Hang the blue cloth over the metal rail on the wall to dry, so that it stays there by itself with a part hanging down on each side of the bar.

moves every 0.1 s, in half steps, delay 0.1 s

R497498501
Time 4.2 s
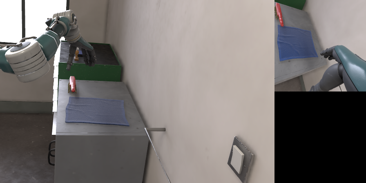C521 R450602563500600500555500584096t515488623i521606624m504606625r487607622l472604602e430571462

R497500501
R500504504501502503500
R505510508501506505500e509514505
R511518513502510508500e516524512
R514528520504514514500e522534518
R516538528503518518500e529542526
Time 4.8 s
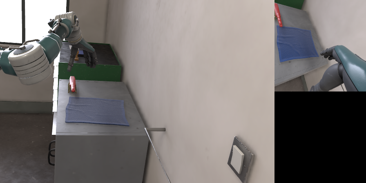C521 R452604564496600501558501581096t515488623i521606624m504606625r487607622l472604602e432574463

R519548535502520520500e534550534
R517558542499522521500
R512564554498526522500
R507572562496526523500e542558567
R501576573493526519500e538556578
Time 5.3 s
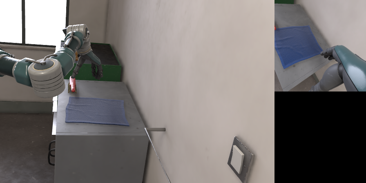C521 R456618574478597505571513569096t515488623i521606624m504606625r487607622l472604602e441588475

R493578579491526516500e534550592
R482578585487528513500e530546599
R475576590486526508500e524542609
R468570593485524503500e516538614
R462564592485524498500e508530616
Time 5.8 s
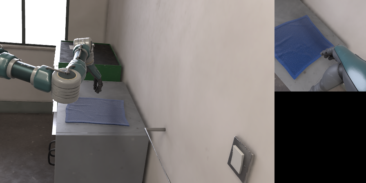C521 R454639595464593503583530548096t515488623i521606624m504606625r487607622l472604602e450602500

R459554589487524490500e501518617
R457544584489520484500e494510613
R458534580491518481500e487502613
R461526574493518477500e482494605
R463516566496516475500e478490596
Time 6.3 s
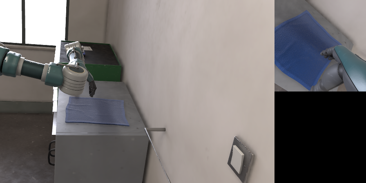C521 R445653619472596498593527526096t515488623i521606624m504606625r487607622l472604602e450606531

R467508560498512476500e476490584
R471502550500510477500e475492569
R476498541502508478500e477490558
R481496533504506481500e481492544
R486496524504506486500e485492533
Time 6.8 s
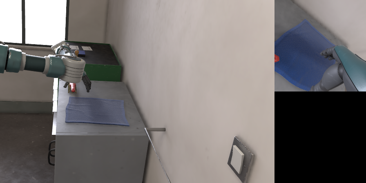C521 R438656634493600498599507515096t515488623i521606624m504606625r487607622l472604602e443604553

R489496514502504492500
hold
R497498501501500498500
hold
R497498498
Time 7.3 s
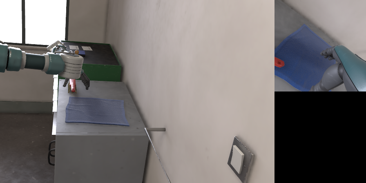C521 R437656638500600500599500512096t515488623i521606624m504606625r487607622l472604602e441602557

Rt500501500i500499500m500499500r500499500l500499500
R497506498t500506501i500494501m500493500r500493500l500495503
R498518499t500511501i500489501m500488500r500488500l500492504
R500534500t500515501i500486501m500488500r500488500
R497548501t500513500i500488500m500488500r500488500l501493503
